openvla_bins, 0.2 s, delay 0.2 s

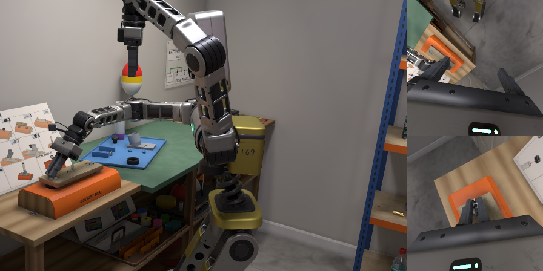R -521 127 1504, -47 85 -23, -73 -24 64, 12. L -203 -191 1266, -7 96 28, 10 29 -95, 110. Base. Camera 696, 7 -96 -28

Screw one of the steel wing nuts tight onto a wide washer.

129 128 129 128 128 128 1 128 128 128 128 128 128 255 128 128 128
